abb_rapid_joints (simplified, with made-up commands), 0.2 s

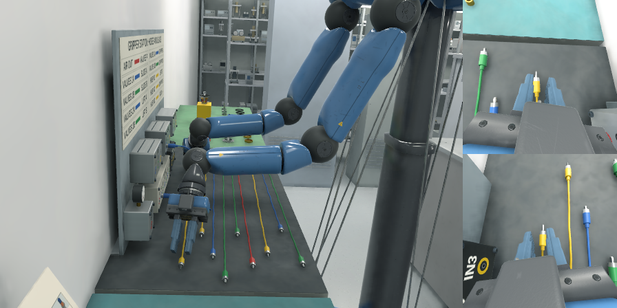R joints -11 20 65 -45 -87 93, 575 -285 40, 12 -70 -70, -98 -18 1, 23. L joints 3 18 68 -45 -79 83, 569 395 40, 12 70 -70, 99 -17 0, 23. Torso joints 782. Base. Camera 509 1245 529, -5 -96 -29, -100 4 5
T_ROB_R: MoveAbsJ [-10.6,20.5,65.0,-45.4,-87.2,93.0], v10, fine, tool0;
T_ROB_R: g_MoveTo 22.8;
T_ROB_L: MoveAbsJ [2.8,18.2,68.5,-45.1,-78.9,83.5], v10, fine, tool0;
T_ROB_L: g_MoveTo 22.8;
Set_torso [781.8];
Set_base [0.0,0.0,0.0];

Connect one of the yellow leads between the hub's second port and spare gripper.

T_ROB_R: MoveAbsJ [-10.6,21.4,59.6,-45.6,-84.1,96.4], v150, fine, tool0;
T_ROB_L: MoveAbsJ [2.7,19.0,63.2,-45.7,-75.7,86.7], v150, fine, tool0;
